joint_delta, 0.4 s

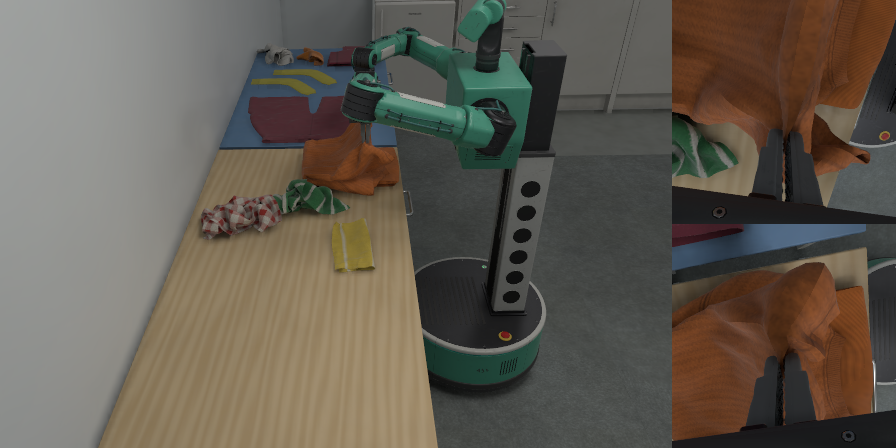R joints 89 67 -80 130 95 -97 -26, 432 -293 970, 0 0 -100, -100 1 0, 3. L joints 109 11 -102 110 -75 76 6, 433 -59 969, 0 0 -100, -100 0 0, 4. Torso joints 576. Base. Camera 474 1817 1896, 3 -82 -57, -100 -2 -3

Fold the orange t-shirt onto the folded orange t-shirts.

R531457525427535459476498 L518511525443533544437498 B500500500
